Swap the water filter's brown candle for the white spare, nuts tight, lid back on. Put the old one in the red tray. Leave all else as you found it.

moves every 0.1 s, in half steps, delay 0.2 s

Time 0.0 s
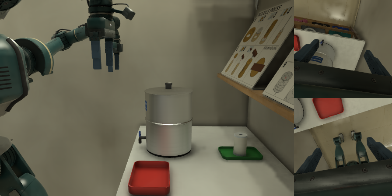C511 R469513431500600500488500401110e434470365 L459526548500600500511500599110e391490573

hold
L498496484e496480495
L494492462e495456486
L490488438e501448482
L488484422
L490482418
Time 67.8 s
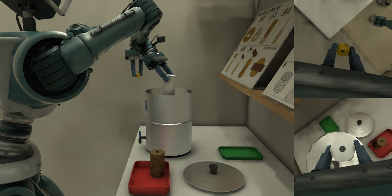C511 R523533500558575467451500413051e499476445 L486535562500600500416500446029e411483568

hold
hold
R498528501
R498556501
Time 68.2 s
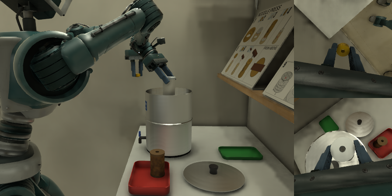C511 R523534500558575467451500413051e499476445 L486535562500600500416500446029e411483568

R500572500
R499568498
R499560498
R500550500
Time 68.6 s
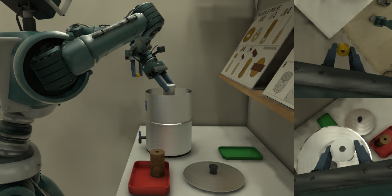C511 R523546500558574467451500413051e501483447 L486536562500600500416500446029e411483568

R500536500
R500526500
R500514500
hold
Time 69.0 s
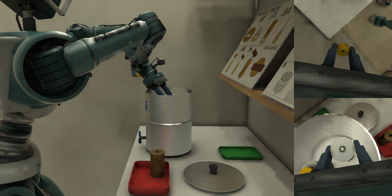C511 R523555500558574467451500413051e502487448 L486535562500600500416500446029e411483568

hold
R501500502500500500500
hold
hold
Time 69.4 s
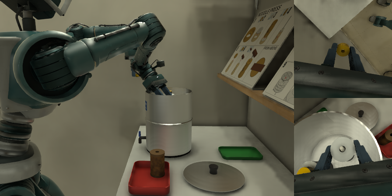C511 R523556500559574467451500413051e502487449 L486535562500600500416500446029e411483568

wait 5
R500500500500500500510
R500500500500500500508
hold
hold
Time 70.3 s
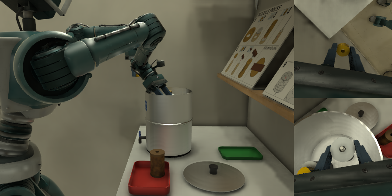C511 R523556500559574467450500413056e502487449 L486535562500600500416500446029e411483568

hold
R500482500
R500454500
R500428497501500502500
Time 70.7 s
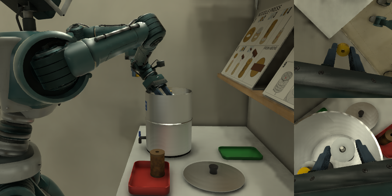C511 R523556500559574467451500413059e502487449 L486535562500600500416500446029e411483568

R500412497
R509418489500496503500
R520440473502492506500
R535470450504488509500 L511500482
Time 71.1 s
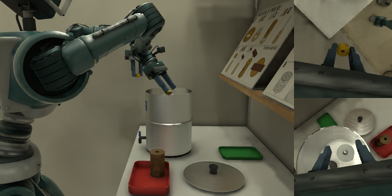C511 R523538499558575468452500412059e501478444 L486535562500600500416500446029e411483568

R548496430507484512500 L526502454
R555522423507478517500 L538504427
R552540425509476519500 L548506413
R545552433507474520500 L552506408e561492458
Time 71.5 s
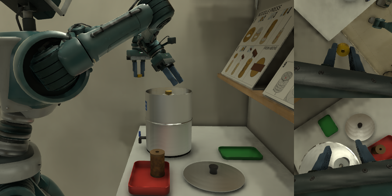C511 R533536486554581478463500407059e509476424 L491536554500600500416500446029e417483565

R538562440505474521500 L552508405e563492451
R532570449504472522500 L552508405e563496447
R527572456504472522503 L552510408e560500444
R522572462504474522500 L552512408
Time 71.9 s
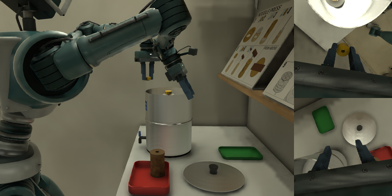C511 R542549473544590492482500402059e516483404 L502538533500600500416500446029e431482555

R518574467502474523500 L550514406
R516576471502472523500 L550520409
R515574469499472523500e506538474 L547524416
R515574467498472521500e503534478 L541524428
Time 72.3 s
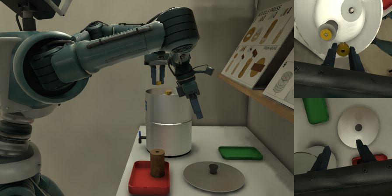C511 R546563466530595500500500400062e518491395 L512540516500600500416500446029e441483544

R517574465497472522500 L533520444
R520574460497472522500 L520514466
R526572454495472521500 L508506487
R526566454496476518500
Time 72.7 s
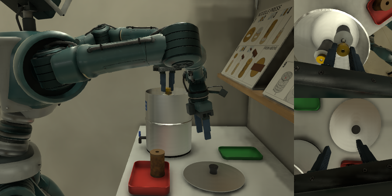C511 R550581458511599503523500403062e519502389 L521545501500600500416500446029e451488530

R524554458495482514500 L500500500
R518536470496488508500
R508516487498494504500
hold
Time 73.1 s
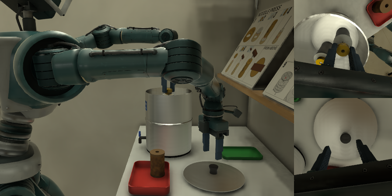C511 R555593449500600500537500407062e519509389 L521545501500600500416500446029e451488529

hold
hold
L500502500
L501506502
L501510502
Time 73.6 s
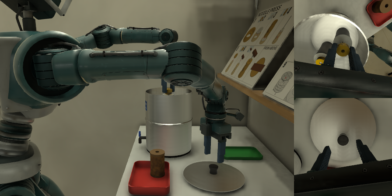C511 R555593449500600500537500407062e520509389 L521545501500600500416500446029e451488529

L501510502
L500510500
L500512500
L500512500
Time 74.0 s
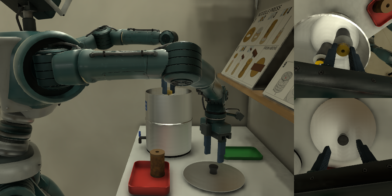C511 R555593449500600500537500407062e520509389 L521547501500600500416500446029e452489530

L500510500
L498508501
L498508501
L500506500
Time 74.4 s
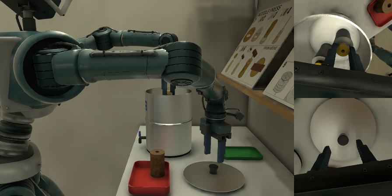C511 R555593449500600500537500407062e520509389 L521550501500600500416500446029e452491530

hold
R500500500
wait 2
L501504502500530500500e499498498
L501504502500574500500
L500504500500604500500
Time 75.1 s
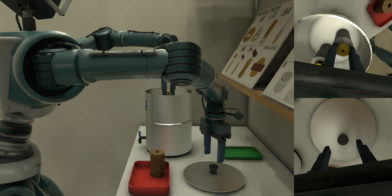C511 R555593449500600500537500407062e520509389 L521550501500600500416500446029e452491530

L500504500500614500500e502512506
L500504500500616500500
L500504500500616500500e502510503
L500504500501616502500
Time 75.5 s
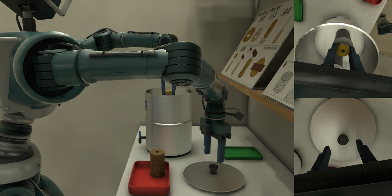C511 R555593449500600500537500407062e519509389 L521550501500600500402500520029e452493531

L500504500501616502500e501510502
L500504500498616501500
L500504500500616503500e500508500
L500504500501616502500
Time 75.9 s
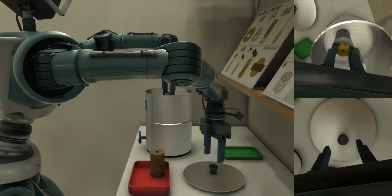C511 R555593449500600500537500407062e520509389 L521550501500600500450500586029e452495532

L500504500501616502500
L500504500501616502500e501510502
L500504500501616502500
L500504500501616502500e500506500
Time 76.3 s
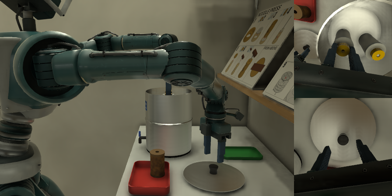C511 R555593449500600500537500407062e520509389 L521550501500600500521500598029e453496532

L500504500501616502500
L500504500501616502500
L501504502500616500500e501504502
L501504502498616501500
